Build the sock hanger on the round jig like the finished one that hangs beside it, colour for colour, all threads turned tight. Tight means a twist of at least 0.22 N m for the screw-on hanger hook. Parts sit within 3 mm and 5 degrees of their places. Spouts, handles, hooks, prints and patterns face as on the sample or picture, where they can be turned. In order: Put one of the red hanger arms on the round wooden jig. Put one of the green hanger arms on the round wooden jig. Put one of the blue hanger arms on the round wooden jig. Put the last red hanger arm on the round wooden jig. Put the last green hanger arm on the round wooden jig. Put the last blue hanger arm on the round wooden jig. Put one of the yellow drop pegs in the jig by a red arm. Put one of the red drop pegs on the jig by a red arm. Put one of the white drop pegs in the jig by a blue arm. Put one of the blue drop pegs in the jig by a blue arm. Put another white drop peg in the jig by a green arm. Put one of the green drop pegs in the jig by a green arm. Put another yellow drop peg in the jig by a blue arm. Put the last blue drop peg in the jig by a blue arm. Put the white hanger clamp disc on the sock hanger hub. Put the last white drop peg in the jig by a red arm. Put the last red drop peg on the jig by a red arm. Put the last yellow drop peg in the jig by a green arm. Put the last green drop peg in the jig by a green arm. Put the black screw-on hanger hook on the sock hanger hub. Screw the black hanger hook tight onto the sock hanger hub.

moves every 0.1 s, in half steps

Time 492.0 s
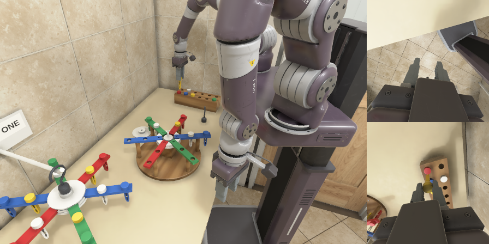C534 R493626546500600500547500588023e524515514 L528622344500600500571500570038e524495341

R466482365498488499500
R467482364498486499500
R468484366498484499500
R467484368499482502500
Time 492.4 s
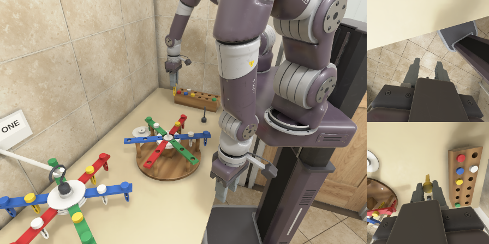C534 R486622517500600501538499593023e517506498 L528622344500600500571500570038e524495341

R467484368499482502500
R468484366497482501500
R466484365497482501500
R466484365498482499500
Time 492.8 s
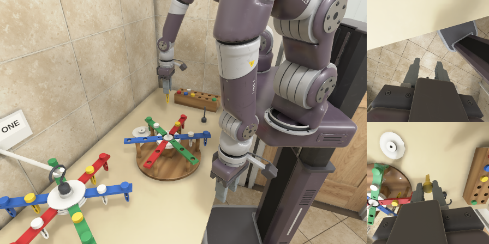C534 R479619493499600501527499596023e513502481 L528622344500600500571500570038e524495341

R465484367498482499500
R465484367497482501500
R465484367497482501500
R465484367497484501500
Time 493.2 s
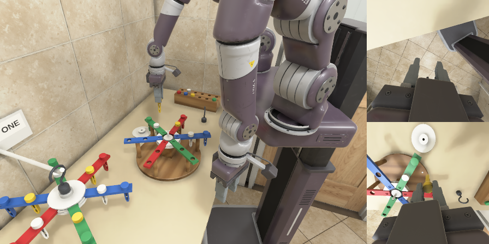C534 R471616461500600501513499599023e510501463 L528622344500600500571500570038e524495341

R465486367497484501500
R465488367497486501500
R466496370497488501500
R468506378497488501500
